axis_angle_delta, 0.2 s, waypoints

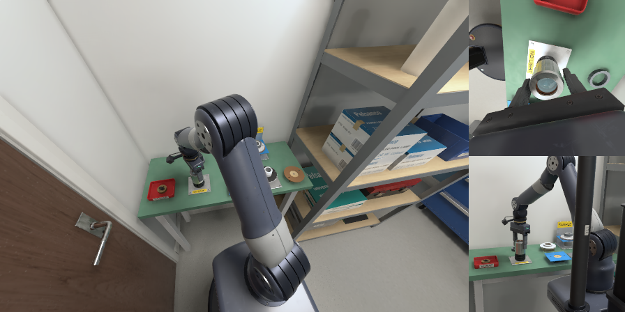R 505 181 90, 0 0 -100, 92 39 0, 65. Base. Camera 18 132 692, 66 -19 -72, -28 -96 0

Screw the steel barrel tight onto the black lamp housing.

position: 0.0 0.0 0.0; rotation: 0.00 0.00 1.00 26.2
base: 0.0 0.0 0.0
